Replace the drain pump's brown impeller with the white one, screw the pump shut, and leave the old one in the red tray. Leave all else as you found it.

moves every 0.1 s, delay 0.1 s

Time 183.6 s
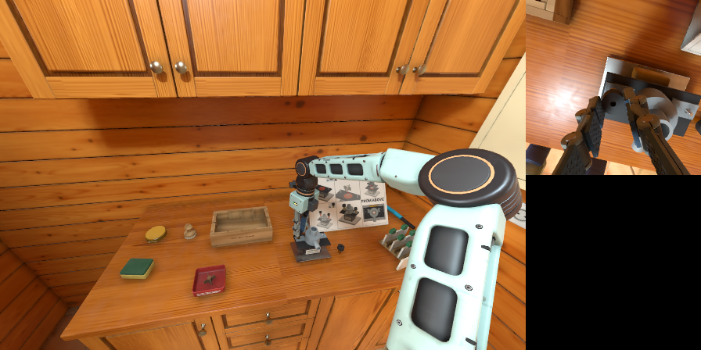C529 R538633380499600500593501537026e575534306

R500501502500554500500
R501501502500553500500e484489498
R501501502500554500500
R501501502500555500500
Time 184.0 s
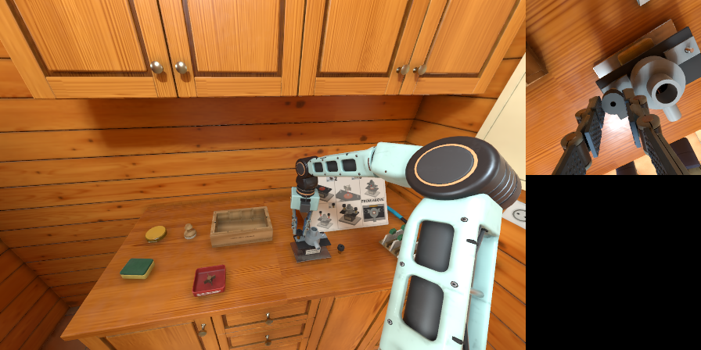C529 R537633380499600499591501459026e568529305

R501501502500554500500e484492498
R501501502500554500500
R502501502500554499500
R502501502500554499500e485494499
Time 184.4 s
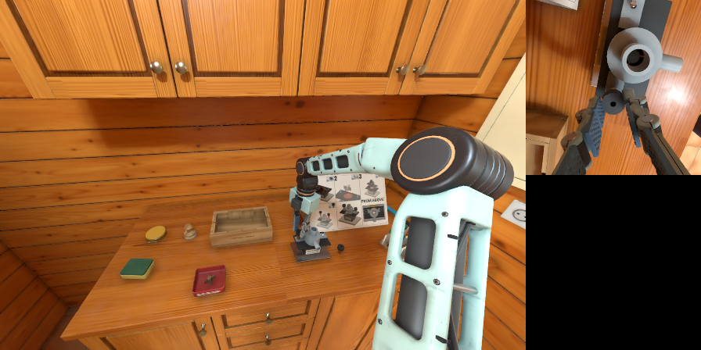C529 R537633380499600500534500406026e561526304

R502501501500554499500
R502501501500553499500
R502501501500550499514
R502501501500532499507
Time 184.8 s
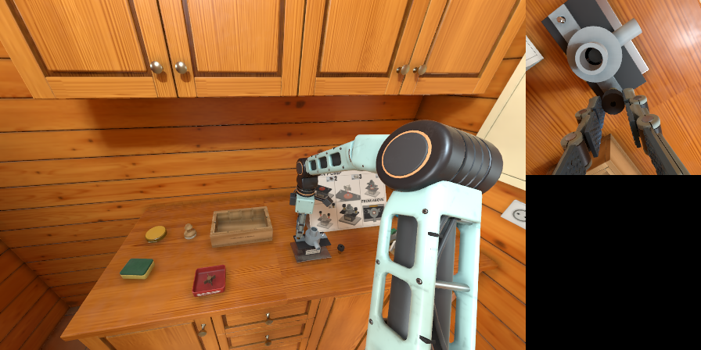C529 R538633380499600500468500405028e554523303

R501500501500512500500
hold
hold
hold
R499501500500478500500e509503501
